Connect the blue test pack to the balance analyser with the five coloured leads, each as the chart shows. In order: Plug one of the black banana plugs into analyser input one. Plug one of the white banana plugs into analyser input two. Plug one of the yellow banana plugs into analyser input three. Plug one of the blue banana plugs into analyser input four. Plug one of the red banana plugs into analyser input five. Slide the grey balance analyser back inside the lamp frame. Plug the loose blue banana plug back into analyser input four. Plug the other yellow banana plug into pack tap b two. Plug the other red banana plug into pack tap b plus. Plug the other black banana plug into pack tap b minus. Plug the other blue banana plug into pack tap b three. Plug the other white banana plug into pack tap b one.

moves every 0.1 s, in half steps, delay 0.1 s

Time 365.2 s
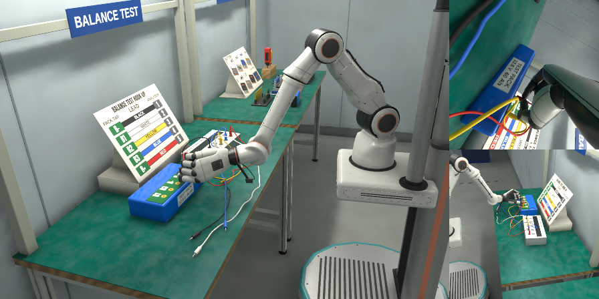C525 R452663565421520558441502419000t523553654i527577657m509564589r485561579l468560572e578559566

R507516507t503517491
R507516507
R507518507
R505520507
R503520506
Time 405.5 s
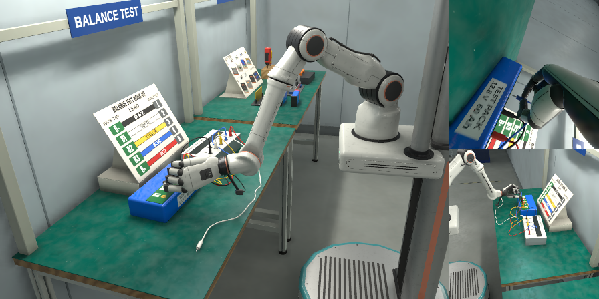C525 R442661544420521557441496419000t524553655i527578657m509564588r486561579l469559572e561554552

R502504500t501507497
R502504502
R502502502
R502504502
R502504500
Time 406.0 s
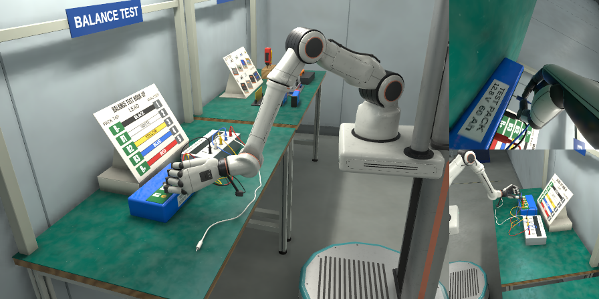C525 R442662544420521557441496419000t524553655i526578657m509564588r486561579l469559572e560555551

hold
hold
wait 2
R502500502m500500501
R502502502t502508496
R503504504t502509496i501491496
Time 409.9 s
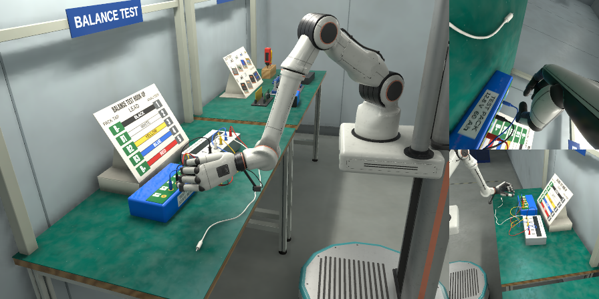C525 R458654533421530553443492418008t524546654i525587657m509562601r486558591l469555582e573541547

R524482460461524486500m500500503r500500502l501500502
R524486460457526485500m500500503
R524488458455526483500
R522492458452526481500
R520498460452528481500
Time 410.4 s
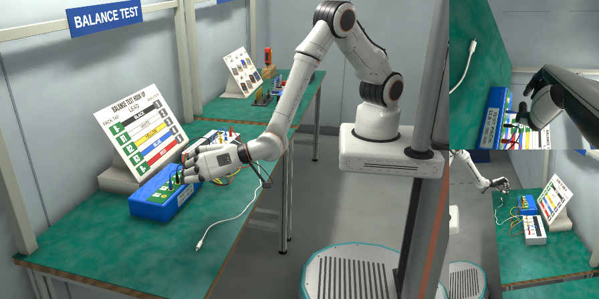C525 R465652521440561551424474440007t524546655i525587657m509562605r486558594l470555584e581535544

R518500461452528481500
R519508465454526481500
R515510469452528481500
R514514471452528481500
R512518474454528481500
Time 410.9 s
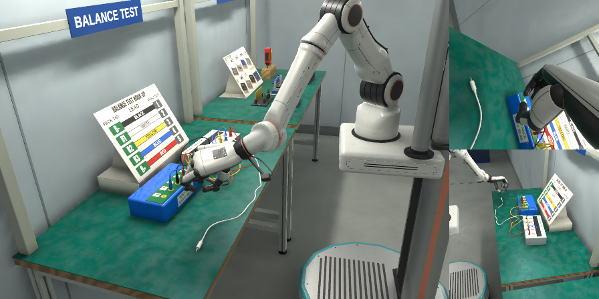C525 R471656510464589529407470477007t524546655i525587657m509562605r486558594l470555584e584533544

R510522476454528481500
R509524478457528483500
R507524481461528484500
R505524483463526484500
R506526487465522485500
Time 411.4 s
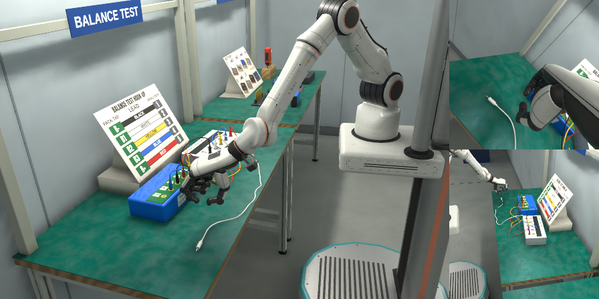C525 R474664502484599497402484512007t524546655i525587657m509562605r486558594l470555584e580535544

R502528489472520488500
R502542486480516489500
R499552482486510490500
R497550484493504493500
R498540488
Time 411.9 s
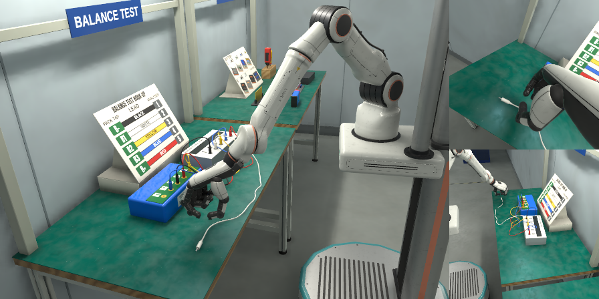C525 R474675496493597478404499528007t524546655i525587657m509562605r486558594l470555584e574542542

R501522494
R502504498
Ri501499500
hold
hold
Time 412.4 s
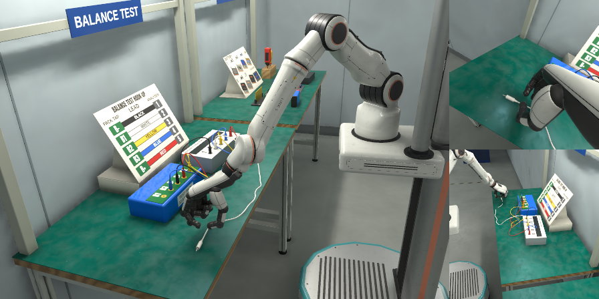C525 R473680495493597478404500528007t524546655i526587657m509562605r486558594l470555584e573544541

R494514487502500500500i499500500
R483530472
R483540472
R489540482
R494532491
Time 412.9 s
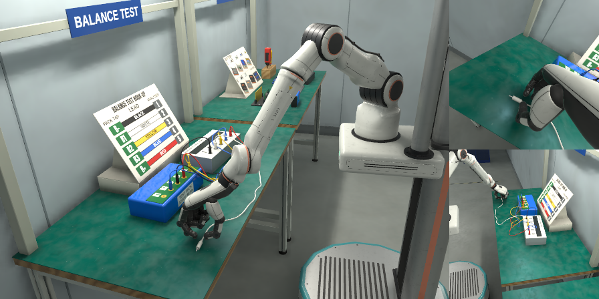C525 R470688489494598479404501528007t524546655i525587657m509562606r486558594l470555584e569553537

R499524496
R502510500
R504504501500500500500
hold
hold
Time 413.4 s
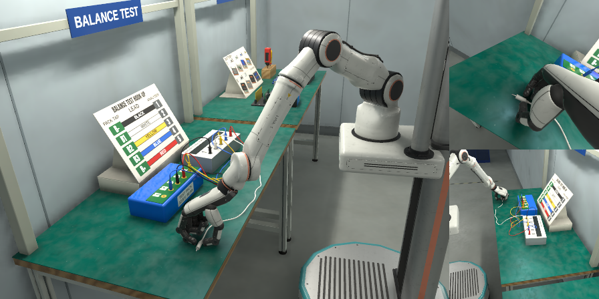C525 R469691489494597479404500528007t524546654i525587656m509562606r486558594l470555584e568555536

Rt500502501i500498501
R502502502t500504501i500496501
Ri500495500
R504500501t500504500i500495500
Ri501495500
Rt500503500i501495500
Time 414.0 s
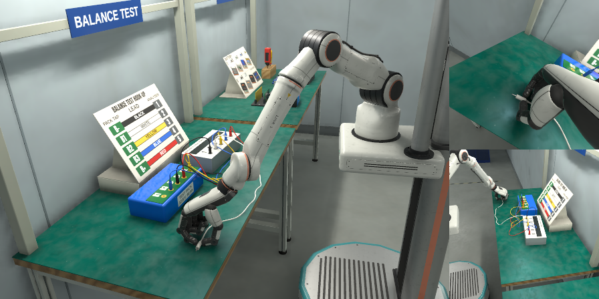C525 R470691489494597479404500528000t524551654i526582657m509562605r486558594l470555584e568555536

Rt500498500i500499500
Rt500502498i500497498m500500499r500500499l500500499
Rt501506497i501494496m500500495r500500496l500500497
Rt501509496i501491495l501501496
Rm500500495r500500496l501501496
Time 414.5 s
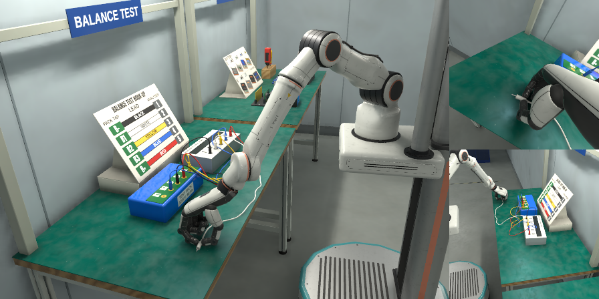C525 R470691489494598479404500528000t525552653i526579656m509562602r486558591l470555582e568555536

Rt501509497m500500496r500500496l501501496
R502498502i501492497m500500496r500500496
R502500502t501506498i501495498m500500496r500501496l500501497
Rt500503499i500497499m500500496r500501496l500501497
Ri501496498m500500496r499501496l500501497
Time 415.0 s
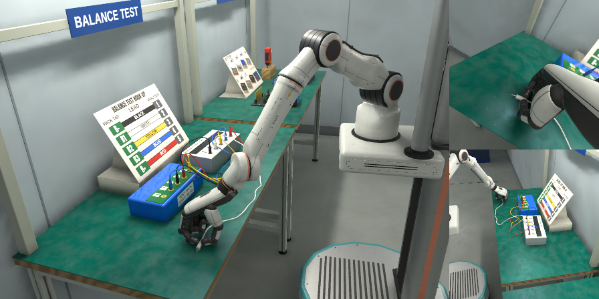C525 R470691489494598479404500528000t524553654i526579656m509562596r486558585l470557577e568555536

Rt501505498i501495498m500500496r499501496l500501497
Rt501506497i501494497m500501496
Rt501507497i501493496r500502497l500501498
Rt501508497i501492496m500502498
Rt501509497l500501499
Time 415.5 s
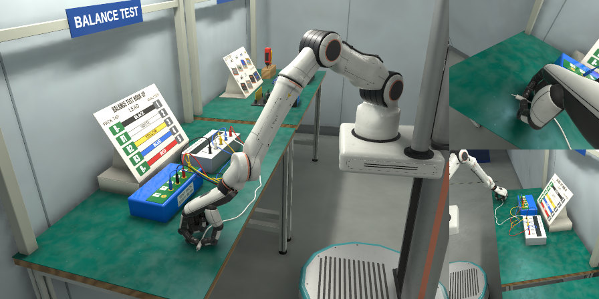C525 R470691489494598479404500528000t525553653i526579656m509563590r486560580l469559573e568555536

Ri501491496r499501499
hold
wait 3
R503482506500500502500t502512495i502488494
R505464507501498504500t502513494r500501500
R505448507507492505500t502514494i503486493
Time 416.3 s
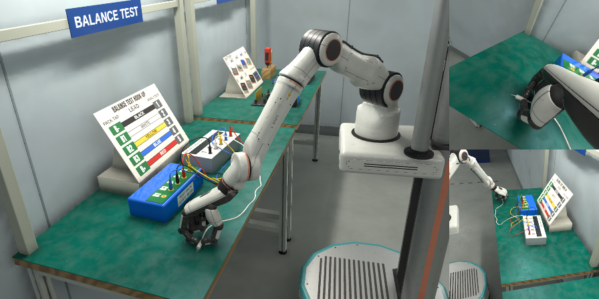C525 R470689489493597479404499528000t524554654i526579656m509564589r485561579l469560572e569552537

R507446505513486508500
R507448503520480511500
R507452503524476512500t502513494i501488494
R505452507527474514500t502514493i501487493
R504450510529472516500
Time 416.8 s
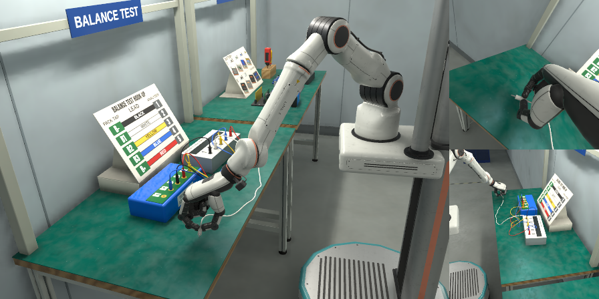C525 R471675491486599493401487510000t524554654i526578657m509564589r485561579l469560572e575544538

R502446514533470515500
R501444518537468516500
R498446523539470518500
R496448527540470520500
R493450532540470520500
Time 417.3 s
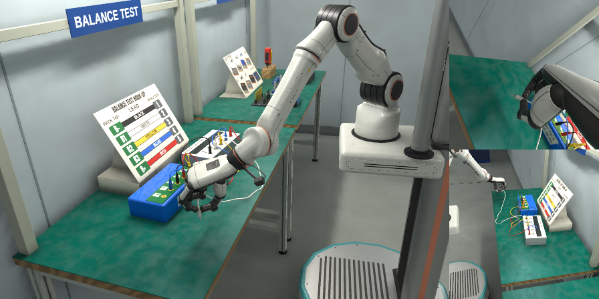C525 R469661497468593520407474475000t524554654i526578657m509564589r485561579l469560572e581537540

R492454536541472518500
R488456540544474519500
R485458543542476520500
R483462547544476519500
R482466550544476519500
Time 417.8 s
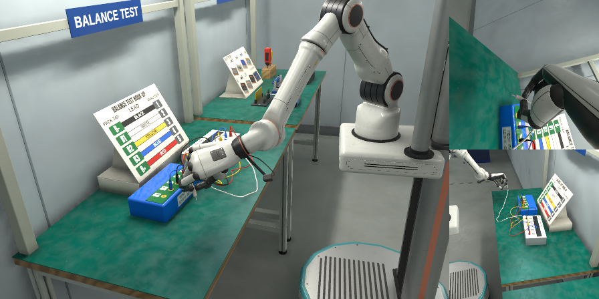C525 R464648508445572543422475442000t524554654i526578657m509564589r485561579l469560572e584532544

R478472550543478517500
R474476551543480517500
R471482547539482516500
R469490544537484514500
R462496541533486515500
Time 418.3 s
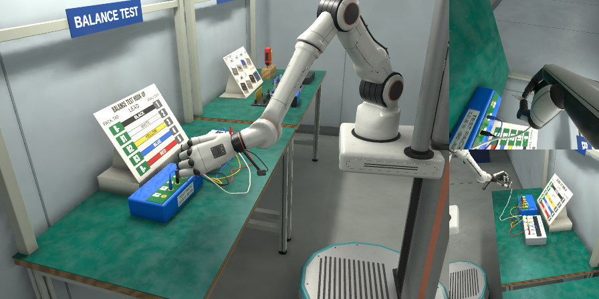C525 R456640522426541553439492421000t524554654i526578657m509564589r485561579l469560572e581533548

R455502538529490514500
R445506537520496511500
R439508534509502509500
R446508527501504506500
R457508521497504505500
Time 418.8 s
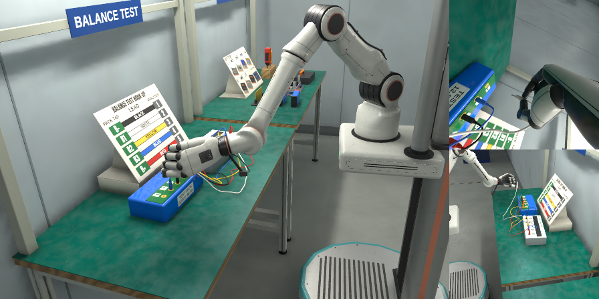C525 R441640532421523556442502418000t524554654i526578657m509564589r485561579l469560572e571542550

R480502511
R495498505498500502500
R504496501
Rt502510495i502490495r500500499
Rt502506497i501494497m500500499
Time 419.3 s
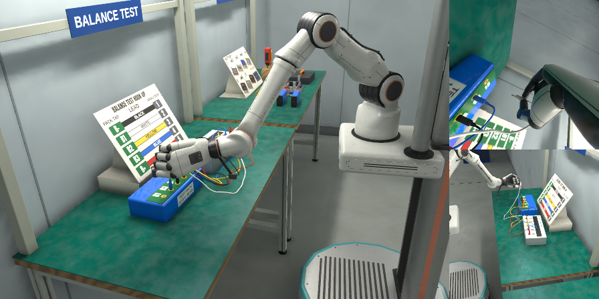C525 R437641534421523557441500419000t524554654i526578657m509564589r485561579l469560572e569544550

hold
hold
hold
R504516501498500502500
R504536499497500505500
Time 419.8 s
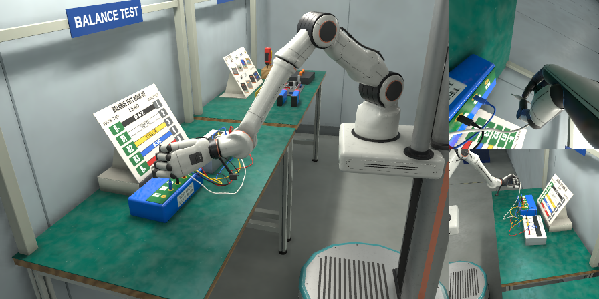C525 R437642534421522557441499419000t525553654i526578657m509564588r486561579l469560572e568545550

R504552499495500505500t501507497m500500501
R506554499495500505500t501509496i502492496
R506550501497500505500t501510495i502491495
R504542501t501511495i502489494
R502530502t502513494i502488493
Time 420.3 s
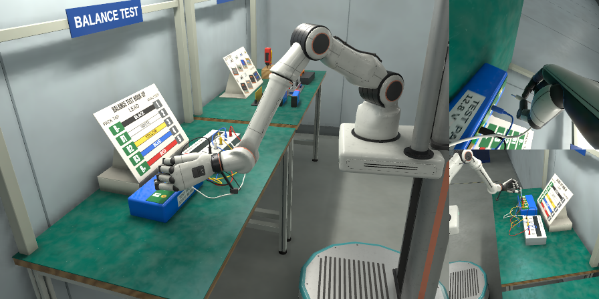C525 R437655533420522556441494419000t525553654i527578657m509564589r486561579l469560572e562555547

R504522501t502512495i502489494
Rt502510496i502491495
R502502502t501506497i501494497m500500499
hold
hold
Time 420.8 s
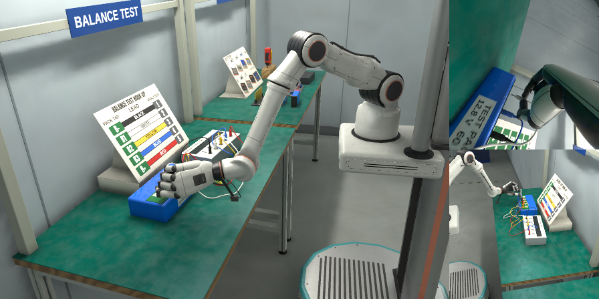C525 R437660533420522556441494419000t525554654i526578657m509564589r486561579l469560572e561557547

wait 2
R502498502
R502500502
R502502502
R502504502
R502504502
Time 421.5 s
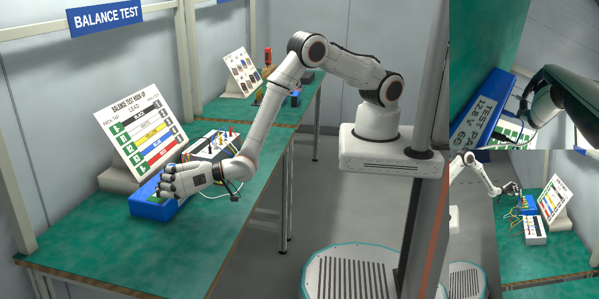C525 R437660533420522556441494419000t525553654i526578657m509564588r486561579l469560572e560558547

R502504502
R502504502
R504504501
Rt502508497i502492496m500500501
hold
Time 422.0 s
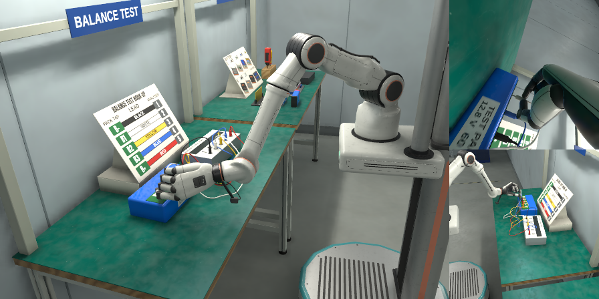C525 R437662533420522556441494419000t525553654i526578657m509564588r486561579l469560572e560559546

Ri501492496
Rt501510495i501490495
R502500502t502512494i502488493
R502502502
R502504502t502511495i502489494
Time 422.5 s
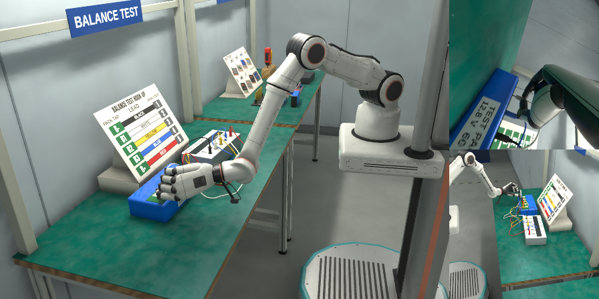C525 R437662533420522556441494419000t525554655i526578657m509564589r486561579l469560572e560559546

R502506502t502512494i502488493
R502506502t502514493i502486492
R505506503t503516492i503485491
R505506503t503518491i503483490
R505508503
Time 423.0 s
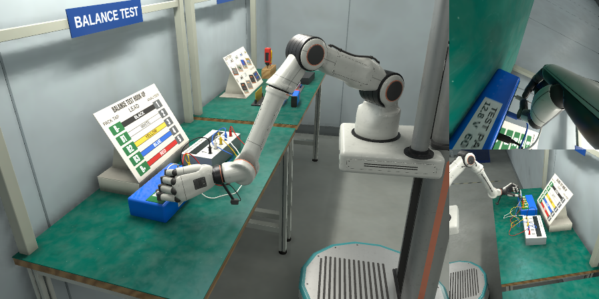C525 R437663533420521556441494419000t524554655i526578657m509564589r486561579l469560572e560560546

R505512503t503517491
R507518507i496481487
R512518510
R510516511
R505510505t507516491i503482489
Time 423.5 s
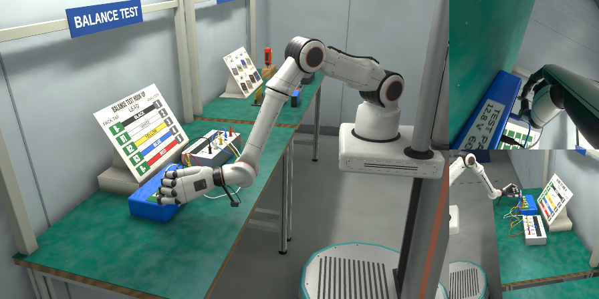C525 R438665534420521556441493419000t522555654i526579657m509564589r486561579l469560572e559561546

R503510506
R503512504
R505514503
R509514505
Rt506516491i501481488
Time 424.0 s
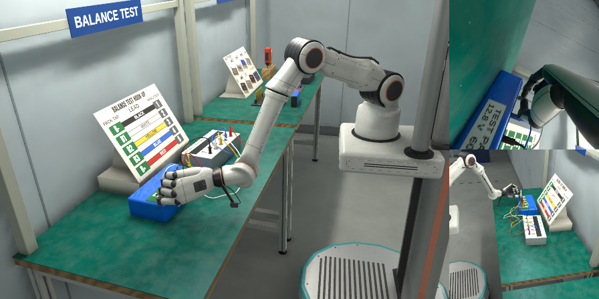C525 R437665533420521556441493419000t523555654i529579658m509564589r486561579l469560572e559562546

hold
R507512505
Ri504482489
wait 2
R505510507
R505512507
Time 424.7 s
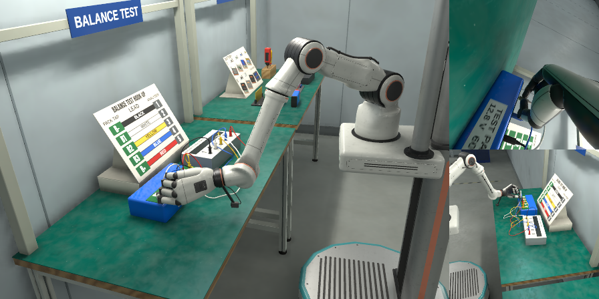C525 R438666534420521556441494419000t524555655i526579657m509564589r486561579l469560572e559562546

R507514505
R507516503
R505516503
R503516504t503516491
R503518506
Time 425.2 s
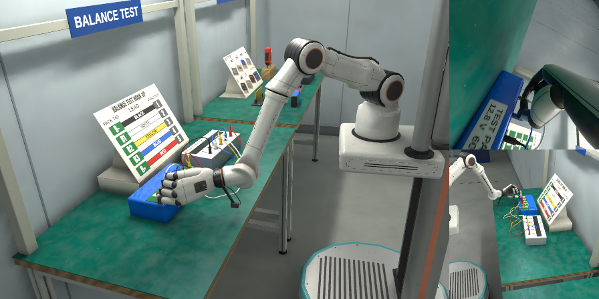C525 R437666533420521556441494419000t524555655i526579657m509564589r486561579l469560572e558563546

R503516508
R505512507
R507510507
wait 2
R507508505t502508496i502490495
R507504503t499500500i500499500
R505502503t500499500i500501500
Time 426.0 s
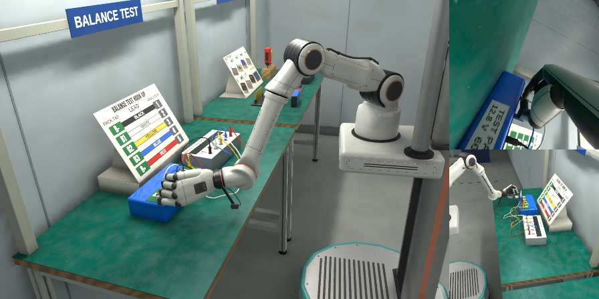C525 R437667533420522556441494419000t523555655i526580658m509564589r486561579l469560572e558563546

R505500505t500498500i500502500
R503494504t501497500i500502499
R504492501t500496500i500502499
R515488493t500494500i499506499m500498506r500498505l501498505
R528484483t500495500i499506499m500497510l500498504
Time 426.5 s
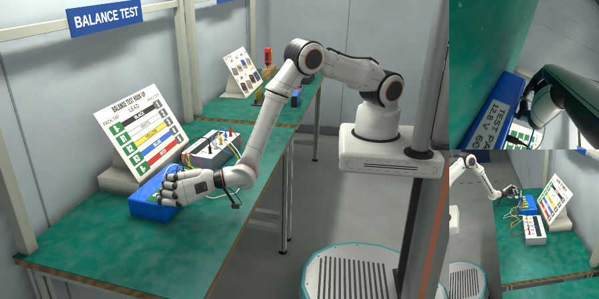C525 R438667534420522556441494419002t523551655i525584657m509564589r486561579l469560572e559562546

R540476473t501497500i500504499m500497511r500498510l501497508
R549470468i500499500m500500509r500498507l500499505
R555454463m500500503r500500505l500500504
R556442460m500500503r500500503l501500502
R555430463m500501503r500500503l501500502
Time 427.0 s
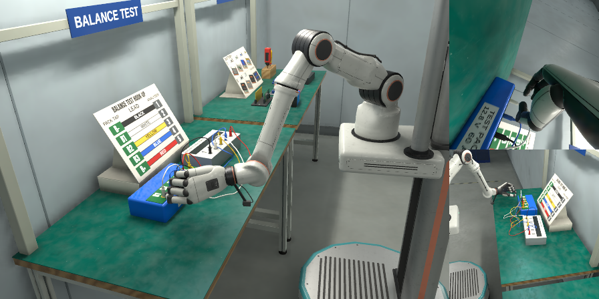C525 R450659525420522556442494419007t524547655i525587657m509561602r486558590l469557581e568551541

R551422467l501500502
R546420470r500499502l500500502
R539426476
R529438481l501499501
R524448486l501499501
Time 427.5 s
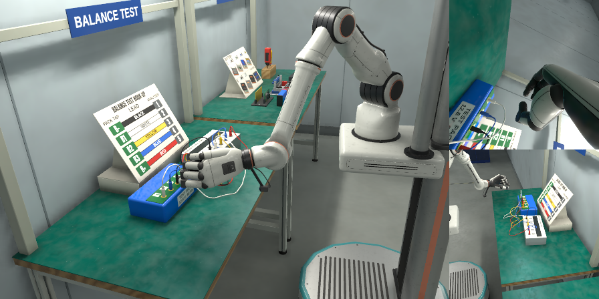C525 R462640517420522556442494419007t524547655i525587657m509562605r486557593l469556584e581536541

R515470492
hold
hold
hold
hold
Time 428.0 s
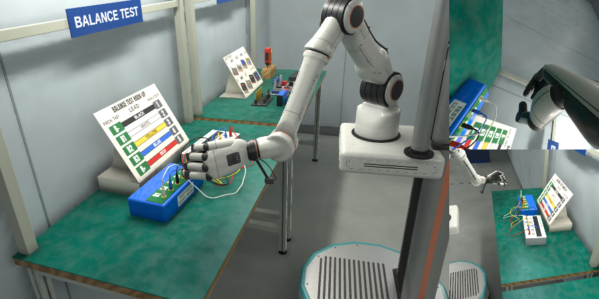C525 R464635515420522556441494419007t524547655i525587657m509562605r486557594l470555584e584534542

hold
hold
hold
hold
hold
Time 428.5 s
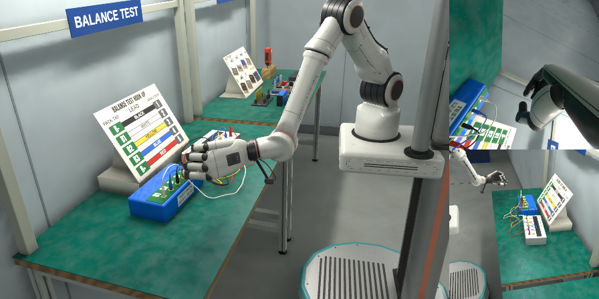C525 R464635515420522556441494419007t524547655i525587657m509562605r486557594l470555584e584534542

hold
hold
hold
hold
hold
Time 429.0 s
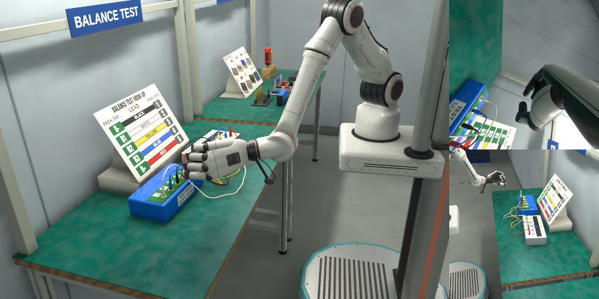C525 R464635515420522556441494419007t524547655i525587657m509562605r486557594l470555584e584534542

done
